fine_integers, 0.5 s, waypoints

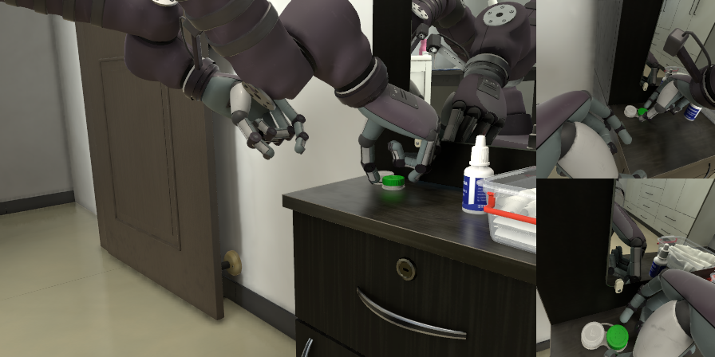R 745 -457 643, 38 21 -90, 51 -86 2, 22, tips 15 15 140, 15 69 141, 6 35 80, -8 32 70, -22 32 62. L 666 -324 684, -27 -67 -69, -93 37 0, 20, tips 15 -16 140, 15 -68 140, 7 -35 80, -9 -32 70, -22 -32 63. Camera 92 -680 789, 81 54 -21, 55 -84 -4
74520,-45683,64267,-28580,-7891,-6633,2151,1511,1522,13975,1480,6863,14057,622,3484,7990,-844,3246,7036,-2210,3161,6227,66571,-32386,68421,13524,-20004,5763,2045,1517,-1605,13966,1534,-6819,14046,665,-3480,8007,-907,-3231,7024,-2209,-3177,6268

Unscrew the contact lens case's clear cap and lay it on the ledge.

74541,-45682,63333,-28582,-7894,-6635,2151,1455,1580,13949,1481,6880,14061,620,3485,7936,-844,3270,7008,-2212,3162,6218,66573,-32388,68413,13525,-20001,5760,2058,1530,-1567,13999,1558,-6746,14095,662,-3555,7986,-909,-3230,7035,-2209,-3184,6269
